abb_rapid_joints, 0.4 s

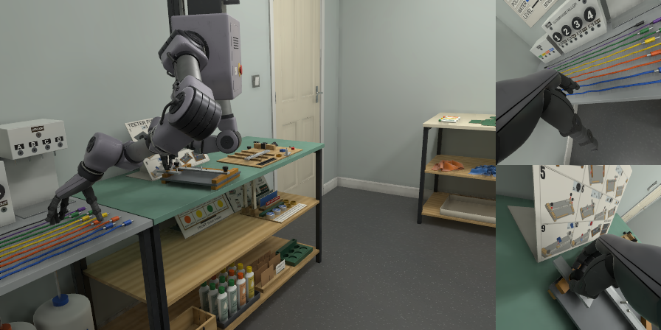R joints -14 -4 112 -41 -95 83, 306 -358 76, -1 1 -100, 2 -100 -1, 22, tips 14 28 124, 22 65 125, 5 65 126, -12 43 55, -28 40 51. L joints -47 62 130 7 -43 56, 321 390 133, 0 0 -100, -100 0 0, 96, tips 15 12 123, 26 -105 124, 5 -106 125, -16 -106 122, -40 -102 103. Torso joints 638. Base. Camera -267 1375 541, 11 -96 -26, -99 -10 -4
T_ROB_R: MoveAbsJ [-14.0,-3.9,112.3,-40.5,-95.3,82.7], vmax, fine, tool0;
T_ROB_R: g_MoveTo 22.3;
T_ROB_R: Set_thumb [14.2,27.7,123.7];
T_ROB_R: Set_index [22.1,65.1,125.3];
T_ROB_R: Set_middle [5.0,65.0,125.7];
T_ROB_R: Set_ring [-11.8,43.5,55.3];
T_ROB_R: Set_little [-27.7,40.1,50.9];
T_ROB_L: MoveAbsJ [-47.4,61.6,130.4,7.2,-43.2,56.3], vmax, fine, tool0;
T_ROB_L: g_MoveTo 96.0;
T_ROB_L: Set_thumb [15.0,12.0,123.1];
T_ROB_L: Set_index [25.9,-105.4,124.4];
T_ROB_L: Set_middle [5.0,-106.2,125.3];
T_ROB_L: Set_ring [-16.1,-106.3,121.7];
T_ROB_L: Set_little [-39.7,-102.0,103.2];
Set_torso [638.3];
Set_base [0.0,0.0,0.0];

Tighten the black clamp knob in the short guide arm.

T_ROB_R: MoveAbsJ [-27.9,6.3,123.5,-20.9,-69.5,48.0], vmax, fine, tool0;
T_ROB_R: g_MoveTo 26.3;
T_ROB_R: Set_thumb [14.1,26.4,124.0];
T_ROB_R: Set_index [22.1,67.4,125.3];
T_ROB_R: Set_middle [5.0,66.9,125.1];
T_ROB_R: Set_ring [-11.8,42.0,58.3];
T_ROB_R: Set_little [-27.7,39.6,53.4];
T_ROB_L: MoveAbsJ [-47.1,61.0,130.5,7.6,-43.6,55.4], vmax, fine, tool0;
Set_base [-0.1,0.0,0.0];
